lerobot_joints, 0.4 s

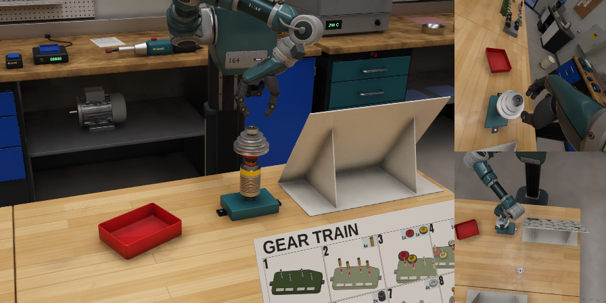R joints 123 8 -126 79 119 -107 162, 529 -64 1127, 0 0 -100, -32 -95 0, 36, tips 15 22 124, 24 72 125, 6 73 125, -10 40 66, -21 39 59. Torso joints 736. Base. Camera 1737 -421 1583, -89 21 -41, 22 97 1
{"j1.pos": 123.4, "j2.pos": 8.0, "j3.pos": -126.1, "j4.pos": 79.3, "j5.pos": 119.3, "j6.pos": -106.5, "j7.pos": 162.3, "grip.pos": 37, "thumb_x.pos": 15.3, "thumb_y.pos": 21.7, "thumb_z.pos": 123.7, "index_x.pos": 23.8, "index_y.pos": 72.2, "index_z.pos": 124.9, "middle_x.pos": 6.4, "middle_y.pos": 72.7, "middle_z.pos": 124.6, "ring_x.pos": -9.8, "ring_y.pos": 40.2, "ring_z.pos": 65.6, "little_x.pos": -21.0, "little_y.pos": 39.4, "little_z.pos": 59.1, "t1.pos": 736.5, "forward.pos": 0.0, "left.pos": 0.0, "turn_left.pos": 0.0}

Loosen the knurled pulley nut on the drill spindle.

{"j1.pos": 122.7, "j2.pos": 8.8, "j3.pos": -126.9, "j4.pos": 80.1, "j5.pos": 117.8, "j6.pos": -105.2, "j7.pos": 162.3, "grip.pos": 42, "thumb_x.pos": 15.3, "thumb_y.pos": 19.0, "thumb_z.pos": 123.9, "index_x.pos": 23.8, "index_y.pos": 74.1, "index_z.pos": 125.1, "middle_x.pos": 6.5, "middle_y.pos": 74.4, "middle_z.pos": 124.8, "ring_x.pos": -9.8, "ring_y.pos": 40.4, "ring_z.pos": 66.7, "little_x.pos": -21.1, "little_y.pos": 38.5, "little_z.pos": 59.3, "t1.pos": 736.4, "forward.pos": 0.0, "left.pos": 0.0, "turn_left.pos": 0.0}
